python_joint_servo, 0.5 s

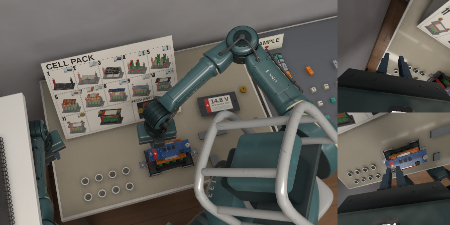R joints 94 15 -105 104 -90 75 120, 379 1 940, 0 1 -100, -52 -86 -1, 13. L joints 78 38 -84 68 81 -85 -162, 568 274 917, 0 0 -100, -20 -98 0, 26. Torso joints 433. Base. Camera 11 309 2144, 32 -31 -90, -67 -74 2
right.servo_j([1.637, 0.260, -1.834, 1.823, -1.571, 1.311, 2.097])
right.gripper.move(0.013)
left.servo_j([1.353, 0.666, -1.464, 1.192, 1.422, -1.487, -2.824])
left.gripper.move(0.026)
torso.move(0.433)
base.move(0.000, 0.000, 0.000)

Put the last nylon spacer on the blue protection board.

right.servo_j([1.591, 0.179, -1.849, 1.735, -1.598, 1.291, 2.020])
right.gripper.move(0.010)
left.servo_j([1.353, 0.666, -1.464, 1.191, 1.422, -1.487, -2.825])
